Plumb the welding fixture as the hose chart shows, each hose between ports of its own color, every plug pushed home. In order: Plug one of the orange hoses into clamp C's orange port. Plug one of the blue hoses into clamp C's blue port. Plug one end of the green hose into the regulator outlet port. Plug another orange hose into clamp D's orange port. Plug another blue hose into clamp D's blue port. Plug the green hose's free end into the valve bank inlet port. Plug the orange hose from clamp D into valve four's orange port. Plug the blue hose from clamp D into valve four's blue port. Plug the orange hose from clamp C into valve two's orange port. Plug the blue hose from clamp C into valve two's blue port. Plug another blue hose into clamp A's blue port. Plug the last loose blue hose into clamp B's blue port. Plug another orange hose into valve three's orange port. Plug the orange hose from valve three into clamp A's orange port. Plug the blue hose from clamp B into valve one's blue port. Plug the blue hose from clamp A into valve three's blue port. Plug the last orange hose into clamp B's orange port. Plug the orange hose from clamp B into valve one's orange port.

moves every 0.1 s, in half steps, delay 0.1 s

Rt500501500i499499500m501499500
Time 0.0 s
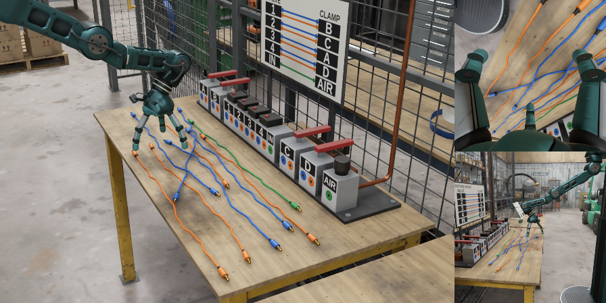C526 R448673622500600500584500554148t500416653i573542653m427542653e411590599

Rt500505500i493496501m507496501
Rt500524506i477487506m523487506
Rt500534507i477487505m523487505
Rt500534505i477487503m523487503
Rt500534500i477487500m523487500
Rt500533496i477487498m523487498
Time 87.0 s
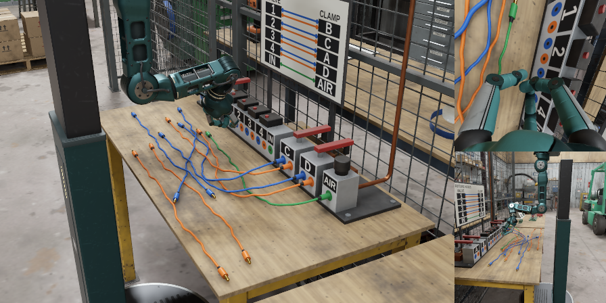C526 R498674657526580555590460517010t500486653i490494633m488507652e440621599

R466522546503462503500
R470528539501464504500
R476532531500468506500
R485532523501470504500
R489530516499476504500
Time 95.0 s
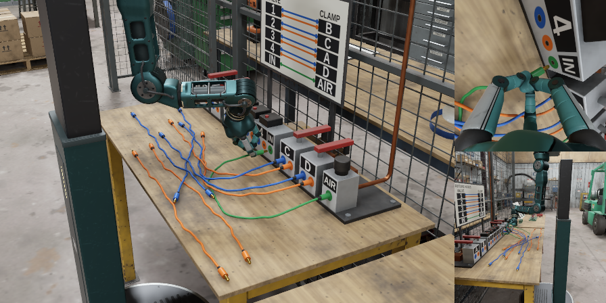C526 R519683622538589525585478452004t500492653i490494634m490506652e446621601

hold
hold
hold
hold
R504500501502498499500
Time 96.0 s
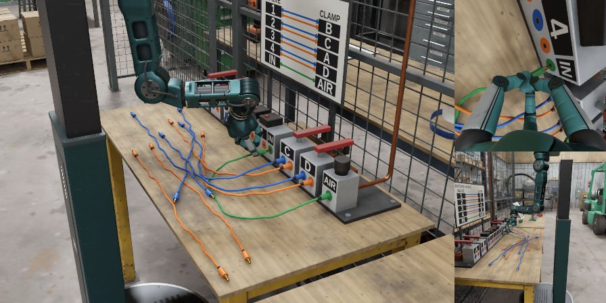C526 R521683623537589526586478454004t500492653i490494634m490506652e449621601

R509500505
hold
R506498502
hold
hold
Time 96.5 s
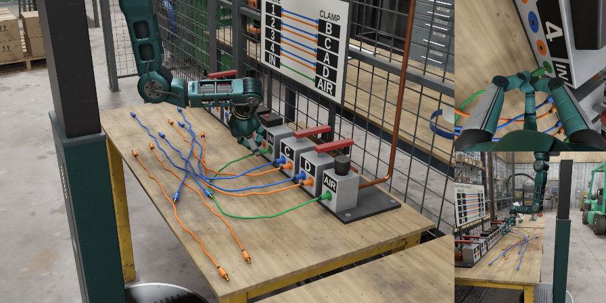C526 R522683623537589526586478454004t500492653i490494634m490506652e451621601

hold
hold
R511498505
R518498509
R524496511
R528496512
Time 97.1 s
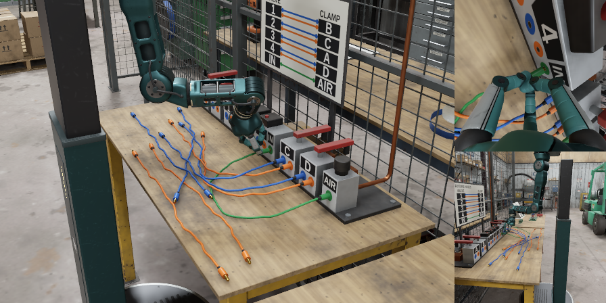C526 R524683624536589526586479454004t500492653i490494634m490506652e452621601

R533494514
R535494514
R533494514
R524496511
R516496509504498495500
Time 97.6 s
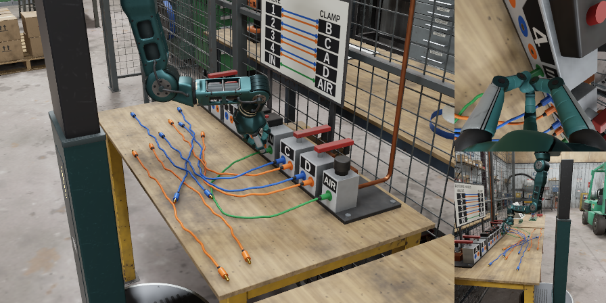C526 R526682625535590525586480454004t500493653i490494633m490506652e456620601

R507498504
R498500499
R492502498
R492502498
R494502498500500500500
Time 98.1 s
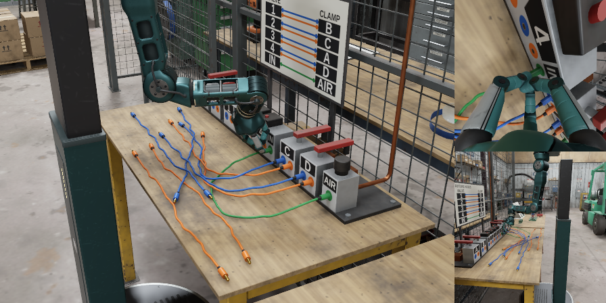C526 R525682625537589527586478454002t500494652i490494633m491505651e454621601

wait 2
Rt500492500m494503500
Rm491505499
hold
Rm496502502
Rm502499502
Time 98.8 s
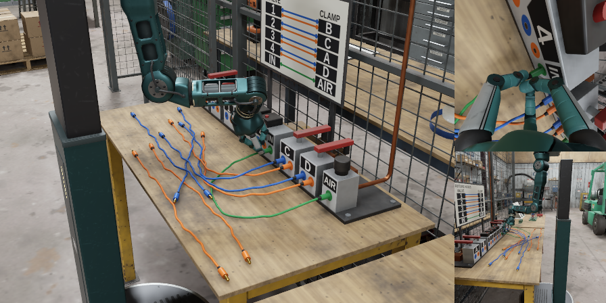C526 R525683625537589527586478454011t500487652i490494633m485508650e453621601

hold
hold
Rm502499500
hold
hold
R489484503501500498500
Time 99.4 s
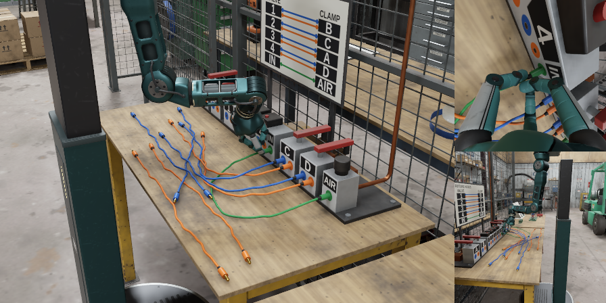C526 R525683624537589527586478454010t500486652i490494633m487507652e453621601

R476470512501498496500
R462464531500494494500
R450464550502488494500
R439474566502478494500
R434488570504470495500
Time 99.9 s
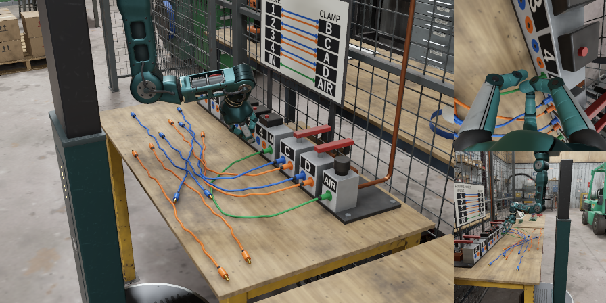C526 R516675633538587530588475460010t500486652i490494633m488507652e445621601

R432496568503466497500
R435498565502464499500
R438498561504464499500
R440500557504464499500
R443500554504464499500
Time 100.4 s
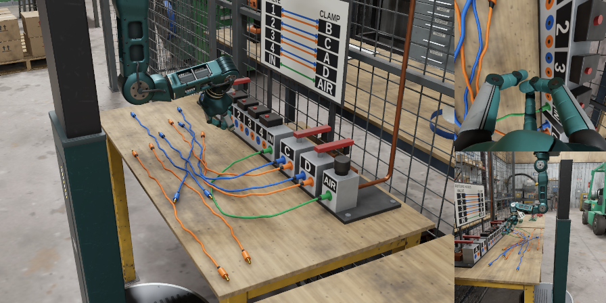C526 R498673651529586543596473489010t500486652i490494633m488507652e437621598

R445502553502464499500
R451508548502464501500
R457514542504464501500
R465522536504464501500
R469528528502464501500
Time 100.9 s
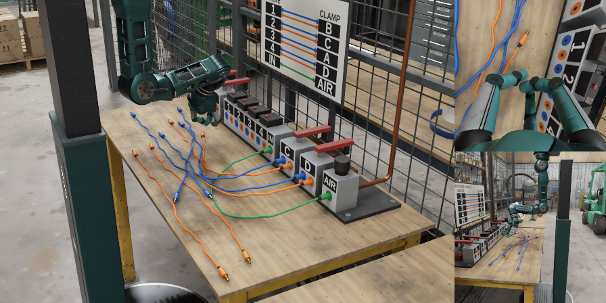C526 R484676664514584552594472520010t500486652i490494633m488507652e439621598

R474532524501466502500
R482532520501470502500
R487530515501478502500
R490526512499484502500
R494520507500490500500
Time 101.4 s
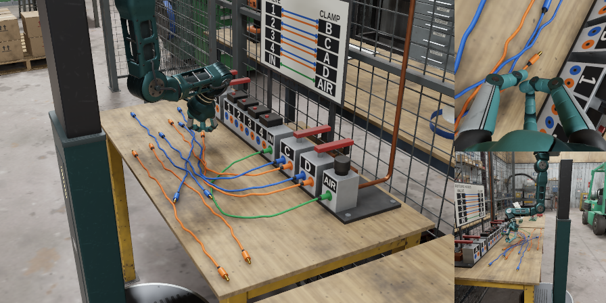C526 R478684670498584555586473544010t500486652i490494633m488507652e445621602

R499512504500494500500
R499506502
hold
hold
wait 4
R500504508
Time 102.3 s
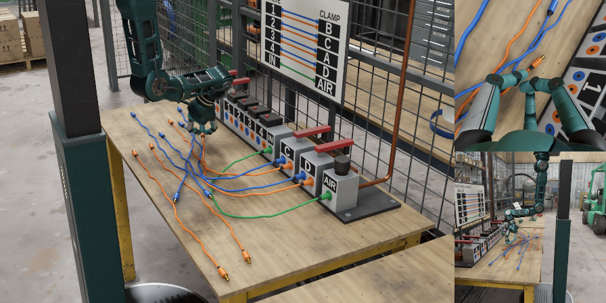C526 R477686670496584554584473547010t500486652i490494633m488507652e446621604

R499508518500498500500
R501516525500496500500
R501524525500496500500
R501530519
R500530513
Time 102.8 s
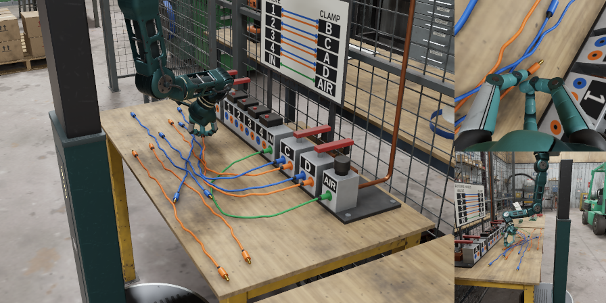C526 R477691676495584554583473549010t500486652i490494633m488507652e449621607

R500522506
R499514502
hold
Rt500497502m499500501
Rm499501502
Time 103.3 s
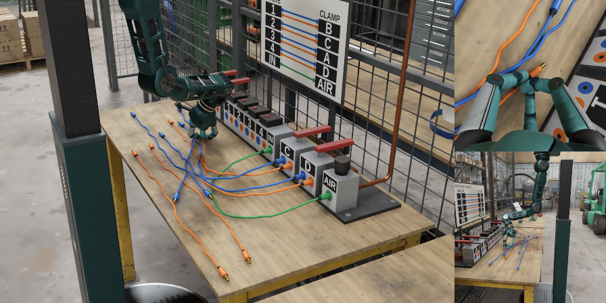C526 R477694677495583555583473549008t500488651i490494633m488507652e451621609

Rt500495503
Rt500507500m508495498
Rt500522489m519489487
Rt500521489
Rt500518490m517490488
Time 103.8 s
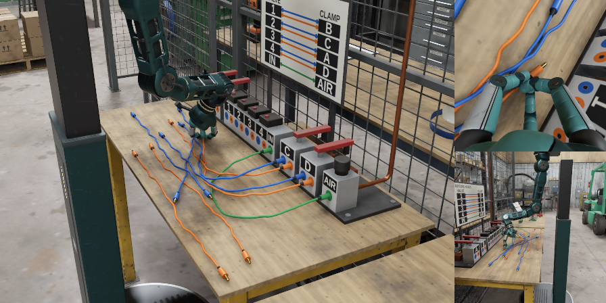C526 R477694677495584555583473549004t500491652i490494633m490506652e451621609

R500506500t500516491m516490489
hold
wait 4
R504486495498504499500
R508466488498508499500
R515448477500518500500
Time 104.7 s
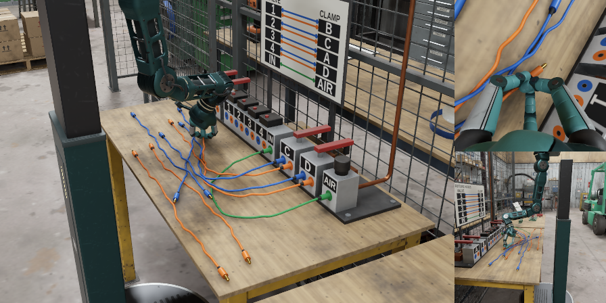C526 R478692676496584554583473548004t500492652i490494633m490506652e451621608

R521440464502528499500
R525438455502534499500
R529444452500536500500
R530454453500536500500
R533466451500538500500
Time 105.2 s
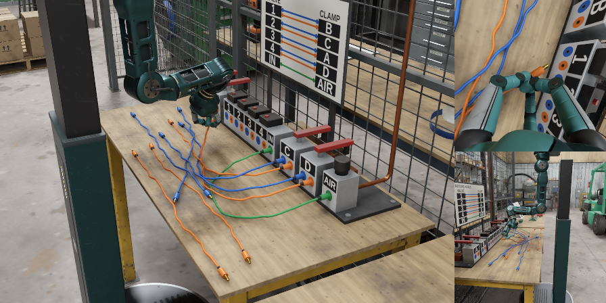C526 R485677666511584554593472523004t500492652i490494633m490506652e443621600

R535476450500538500500
R536484448500536500500
R537492444500536500500
R538496442498538499500
R539500445498538499500
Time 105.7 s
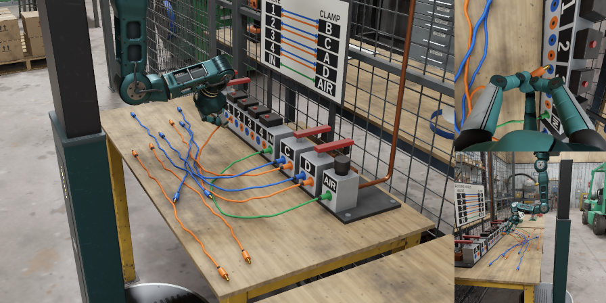C526 R495672651528584547596473490004t500492652i490494633m490506652e435621597

R539504445500536500500
R541512445500536500500
R541518445498536499500
R539528451498534499500
R537536459498530499500
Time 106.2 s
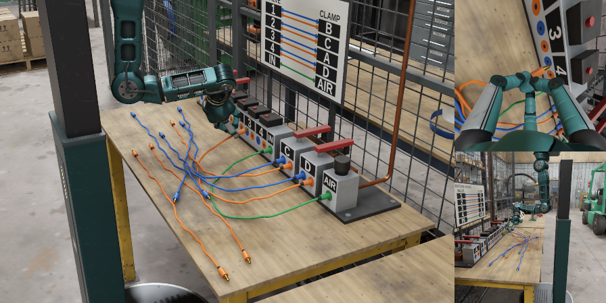C526 R506675636542584535587473459004t500492652i490494633m490506652e432621599

R534536470498524499500
R526532481500516500500
R517522490500508500500
R511512499
hold
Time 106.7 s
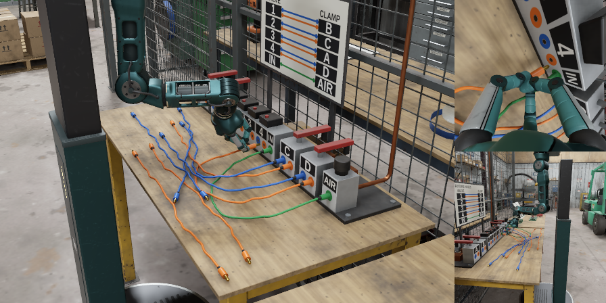C526 R513683630547584527579473446004t500492652i490494633m490506652e435621600

hold
R500500500
hold
hold
hold
hold
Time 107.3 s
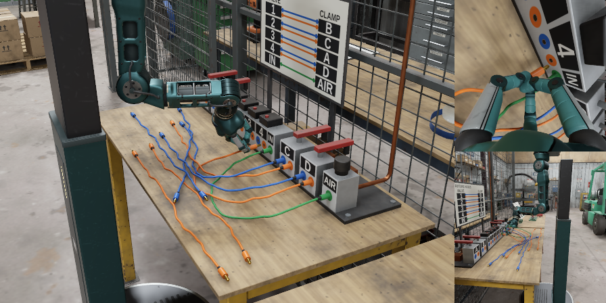C526 R514683630547584527580473446004t500492652i490494633m490506652e436621600

hold
R502500501496496507500
R506500502492492514500
R511500505492492512500
R513500506495494509500
R511500505
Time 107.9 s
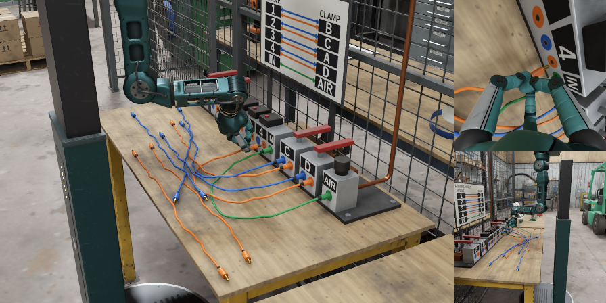C526 R515684631540588525583476450004t500492652i490494633m490506652e441621600

R509500505
R509498505
R511498505
R509500505
R507500504
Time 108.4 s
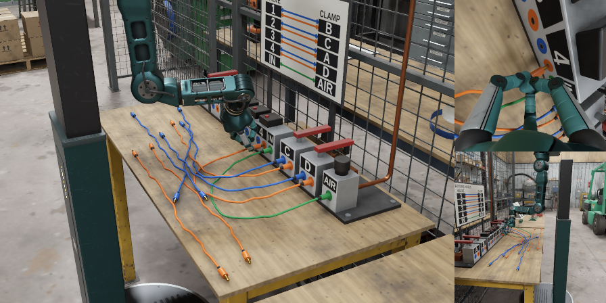C526 R518683632538589525584478451004t500492652i490494633m490506652e445621601

R506500502
hold
hold
hold
R511498505
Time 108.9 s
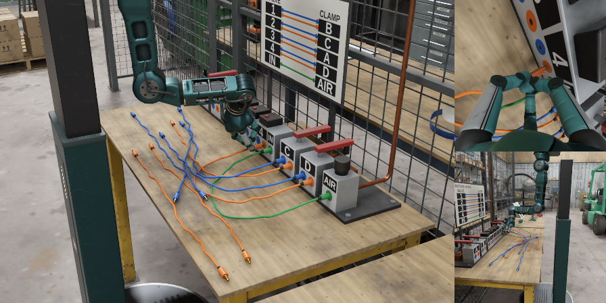C526 R518684632538589525585478451004t500492652i490494633m490506652e446621601

R518498509
R524496511
R528496512
R533494514
R537492515
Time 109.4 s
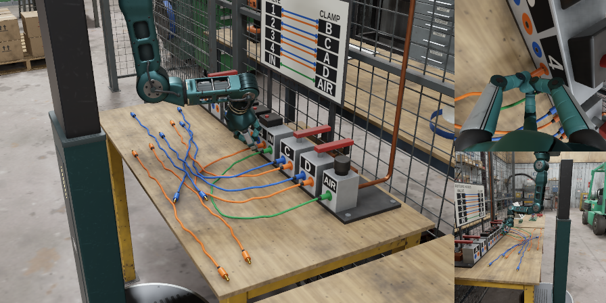C526 R520684634536590525585479452005t500492652i490494633m490506652e449621602

R533494514
R524496511
R517494507
R508496502
R501500498
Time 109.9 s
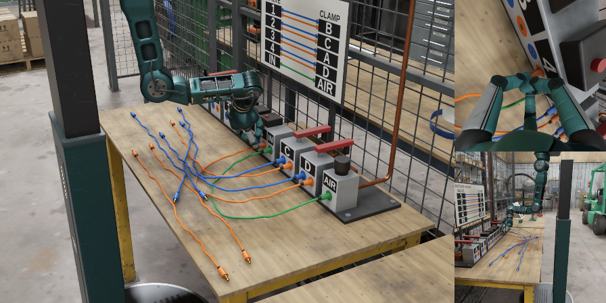C526 R522683634536590524585479451004t500493651i490494633m490506652e451621602

R493502496
R492502498
hold
hold
Rt500497499m497502500
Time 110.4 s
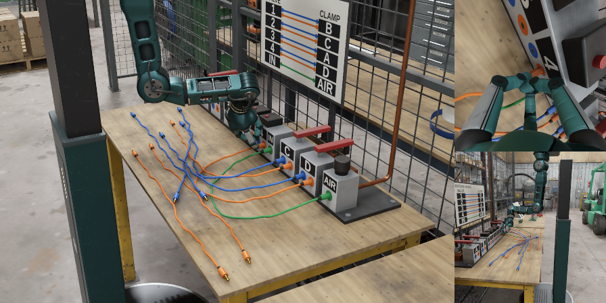C526 R521683634538589525584477451002t500494651i490494633m491505651e449621602

Rt500488500m493504500
R496500499t500486499m490506499
Rt500494501m492505500
Rt500502501m499500501
Rt500504502m504498502
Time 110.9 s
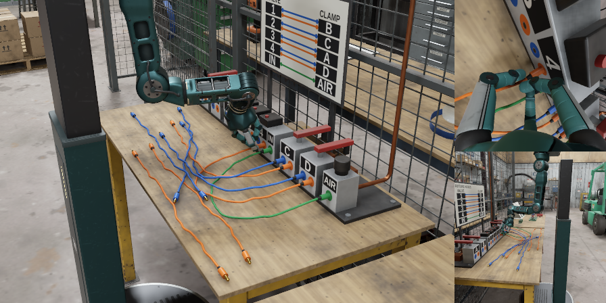C526 R520683634538589525585478451016t500483651i490494633m483510651e448621601

hold
R500500500
Rm502499500
hold
hold
R487486500500496500500
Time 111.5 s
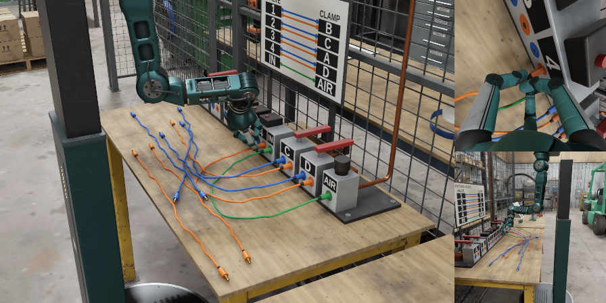C526 R520683634538589525584478451010t500486652i490494633m487507652e448621601

R469470506501492498500
R449462518501484496500
R431462530501476496500
R417474541501468496500
R412488545503464497500
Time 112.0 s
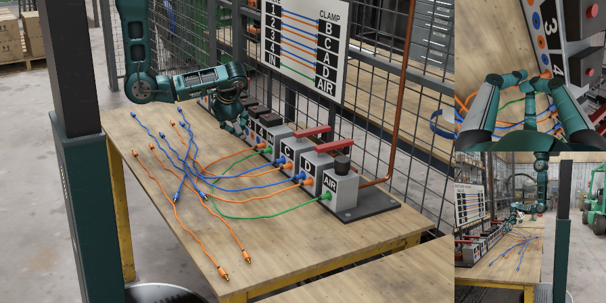C526 R508675638536588531590476464010t500486652i490494633m488507652e440621600

R416498544502462499500
R422502540502462499500
R427504537502462499500
R429506536504462499500
R432504534504462501500
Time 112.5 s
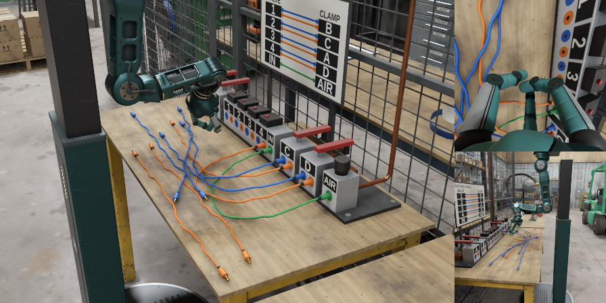C526 R486675650525587543596474497010t500486652i490494633m488507652e430620594

R434506533502462501500
R437506532502462501500
R439506530504460501500
R442506529504460501500
R442508529502462501500
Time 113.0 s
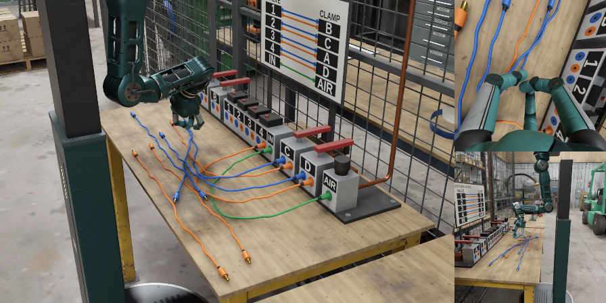C526 R468676659508585551591473530010t500486652i490494633m488507652e431620590

R444510527502462501500
R447512526504462501500
R448514527504462501500
R453516526502462501500
R462520522501466502500
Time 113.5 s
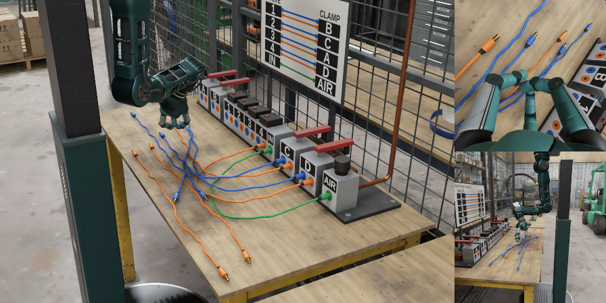C526 R452679666490584553575472560010t500486652i490494633m488507652e436621590

R473522521501470502500
R480524517501474502500
R488522511499480502500
R494516507
R496510505500496500500
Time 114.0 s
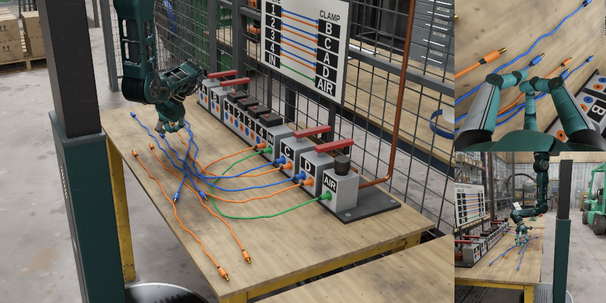C526 R446685671476584549559473576010t500486652i490494633m488507652e441621597

R497506503
R499502502500498500500
hold
hold
hold
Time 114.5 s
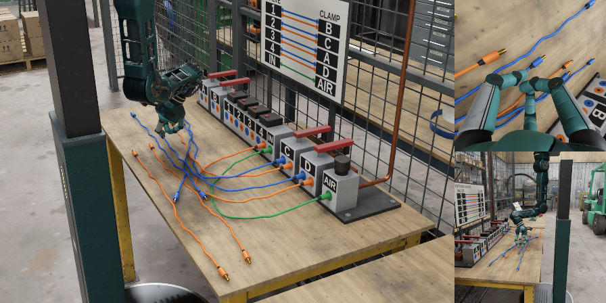C526 R446686671475584549558473577010t500486652i490494633m488507652e442621598

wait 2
R496504507500502500500
R491508516500504500500
R487516523500506500500
R489522524500506500500
R491528518500504500500
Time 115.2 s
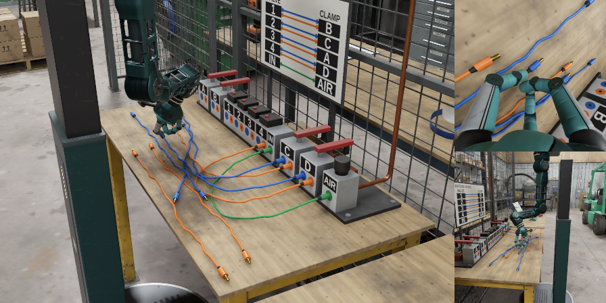C526 R444689675477584549561473575010t500486652i490494633m488507652e443621600

R494530513
R496524505500502500500
R499514502
Rt500499501
Rt500497502m499500501
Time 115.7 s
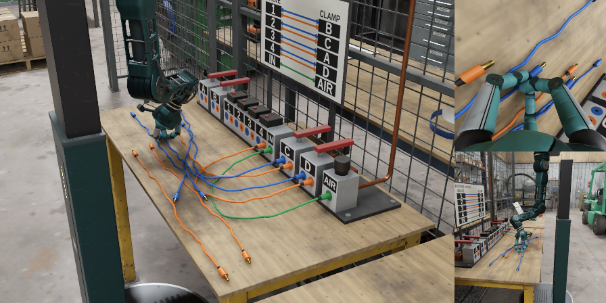C526 R443694677478584550562472573008t500488651i490494633m488507652e444621603

Rt500496503m499501502
Rt500495503m498501502
Rt500506500m508495497
R500508500t500527484m519489487
Rt500526485
Rt500522486m517490489
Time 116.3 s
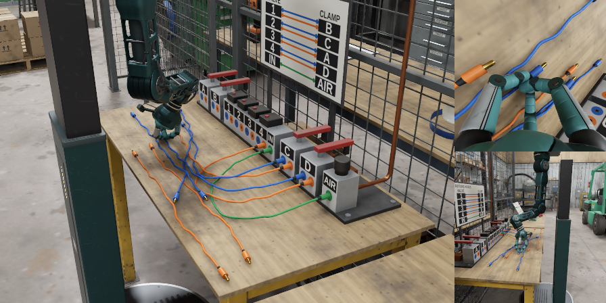C526 R443694677478584550562472573005t500491652i490494633m490506652e444621603

Rm516490489
hold
Rt500520487
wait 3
R506486495500504500500
R514466489500510500500
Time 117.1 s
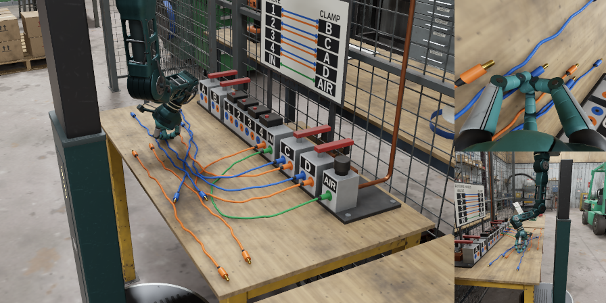C526 R443694677478584550562472573004t500493651i490494633m490506652e444621603

R525448480500520500500
R536440469500528500500
R545444461500534500500
R551452461500538500500
R555462462500538500500
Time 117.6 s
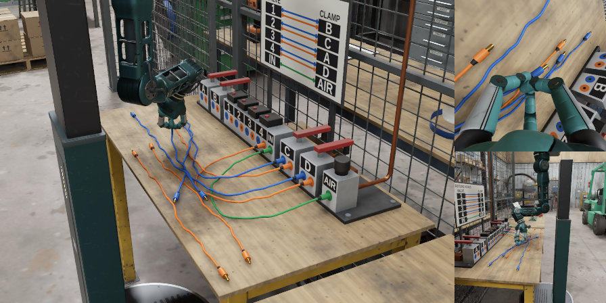C526 R452681670490584554578473557004t500493651i490494633m490506652e439621593

R556472464500538500500
R558482465500538500500
R558488465500538500500
R558490465498538499500
R560492465498538499500
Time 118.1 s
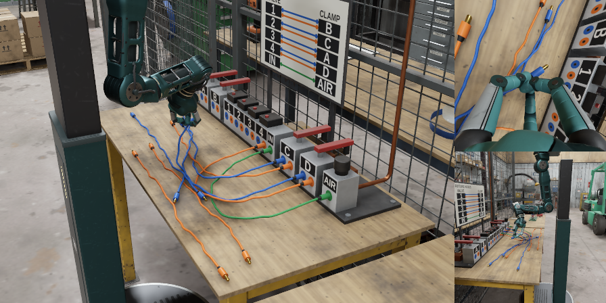C526 R468674660509584554593473526004t500493651i490494633m490506652e431620589

R560494465501538498500
R560496465501538498500
R558496465498538499500
R558498467498538499500
R558502467500538500500
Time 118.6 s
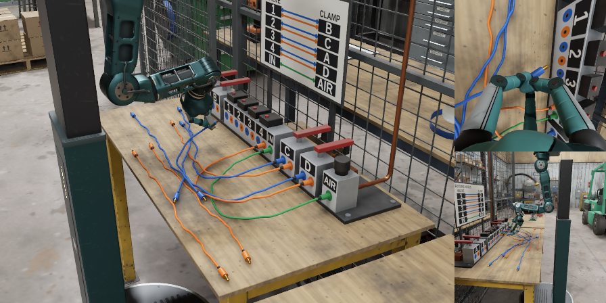C526 R485673651527584547596473492004t500493651i490494633m490506652e427620592

R556506466500538500500
R555512468499538498500
R555518470499538498500
R552524473500536500500
R546530478500530500500
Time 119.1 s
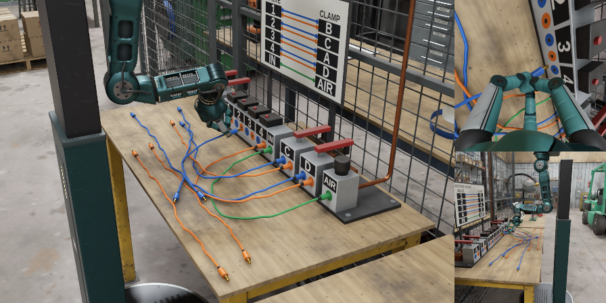C526 R500676642542584535587473460004t500493651i490494633m490506652e428620596

R539532486498524499500
R533528493498518499500
R521520498501510498500
R513512500501504498500
hold
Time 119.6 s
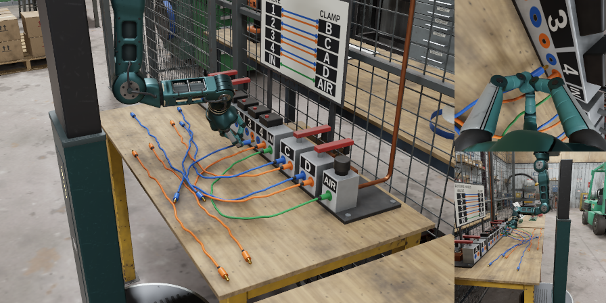C526 R509683639547584527579473445004t500493651i490494633m490506652e432621598

hold
hold
hold
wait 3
R505500504499492504500
R512502510498486506500
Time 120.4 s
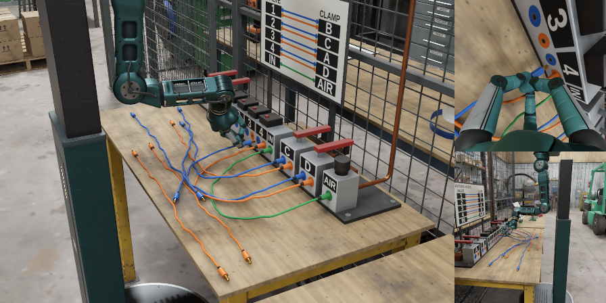C526 R510683639548584527579473445004t500493651i490494633m490506652e433621598

R514502508499488504500
R514500508
R515500506
R515498506
R515498506
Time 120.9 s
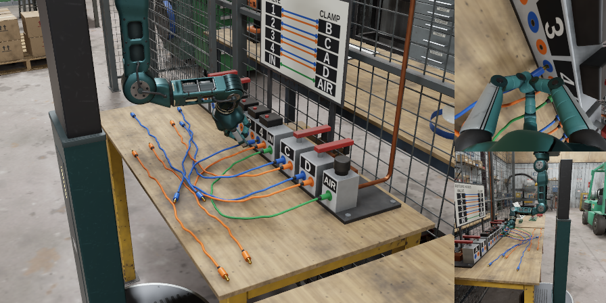C526 R513684641543585530584474452004t500493651i490494633m490506652e439621600

R518498509
R526496512
R532494513
R533494516
R537494517
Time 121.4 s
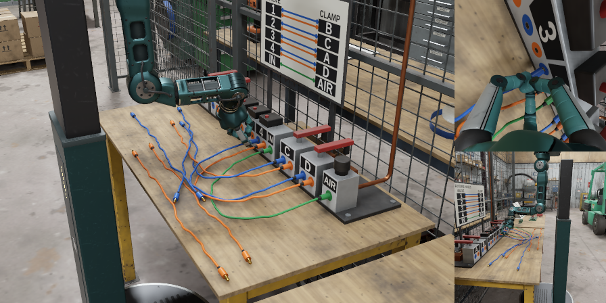C526 R515684642542586529584475452004t500493651i490494633m489506652e443621601

R533494516
R532492513502500494500
R516496509
R507498504
R498500499
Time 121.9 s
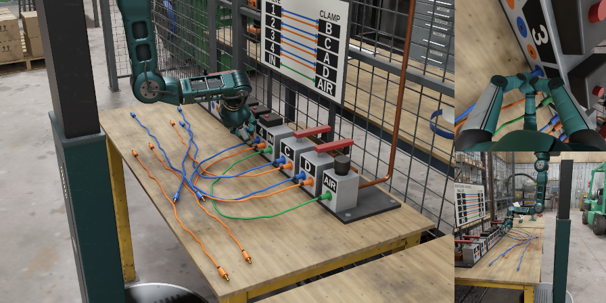C526 R517683643542586528584475452003t500495650i490494632m489506652e445621601

R493500496
R491502495
hold
hold
hold
